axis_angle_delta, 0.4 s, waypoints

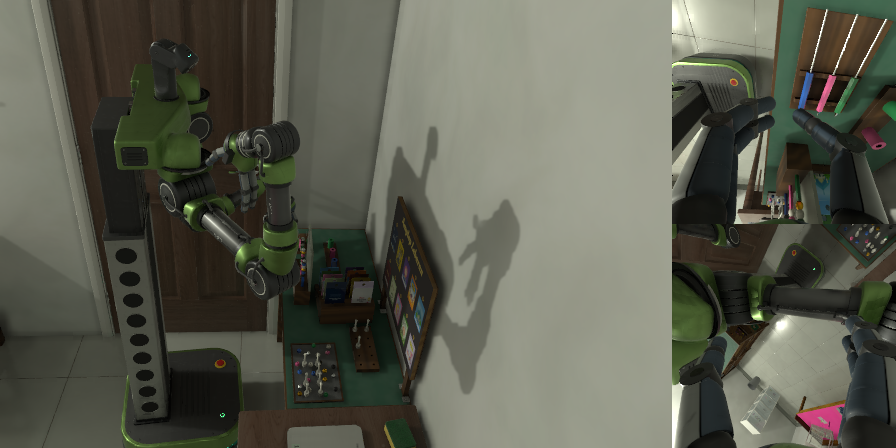R 189 -405 1503, -23 36 -90, 56 -71 -43, 126, tips 0 -75 146, 12 74 147, -12 74 147. L 445 359 815, 1 -17 -99, 100 -4 2, 19, tips 0 18 145, 12 -17 147, -12 -17 147. Base. Camera 151 -1526 2165, 22 80 -56, 97 -20 9

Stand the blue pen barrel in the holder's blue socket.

right position: -0.1 0.0 0.0
left position: 3.6 -0.4 -6.9; rotation: -0.05 -0.99 -0.11 4.2; gripper: 1.9; thumb: 0.0 0.0 0.0; index: 0.0 0.0 0.0; middle: 0.0 0.0 0.0
base: 0.0 0.0 0.0
